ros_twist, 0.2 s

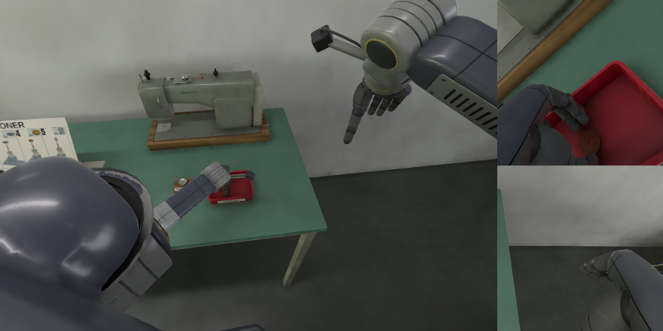R 539 82 444, 0 0 -100, 100 0 0, 96, tips 15 -12 123, 21 106 124, 4 106 125, -13 107 122, -28 104 102. L 470 417 23, 0 0 -100, -77 -64 0, 37, tips 15 -21 124, 24 -73 126, 6 -73 125, -10 -40 66, -21 -39 59. Camera 97 47 751, 53 38 -76, 58 -82 0

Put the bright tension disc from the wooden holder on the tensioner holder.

right_twist: {linear: {x: 0.000, y: 0.000, z: 0.000}, angular: {x: 0.00, y: 0.00, z: 0.00}}
right_gripper: {position: 0.096}
right_thumb: {thumb_x: 0.000, thumb_y: 0.000, thumb_z: 0.000}
right_index: {index_x: 0.000, index_y: 0.000, index_z: 0.000}
right_middle: {middle_x: 0.000, middle_y: 0.000, middle_z: 0.000}
right_ring: {ring_x: 0.000, ring_y: 0.000, ring_z: 0.000}
right_little: {little_x: 0.000, little_y: 0.000, little_z: 0.000}
left_twist: {linear: {x: -0.001, y: 0.004, z: 0.085}, angular: {x: 0.00, y: 0.00, z: 0.00}}
left_gripper: {position: 0.042}
left_thumb: {thumb_x: -0.001, thumb_y: 0.013, thumb_z: 0.000}
left_index: {index_x: 0.000, index_y: -0.015, index_z: 0.000}
left_middle: {middle_x: -0.001, middle_y: -0.017, middle_z: -0.004}
left_ring: {ring_x: 0.000, ring_y: 0.000, ring_z: 0.000}
left_little: {little_x: 0.000, little_y: 0.000, little_z: 0.000}
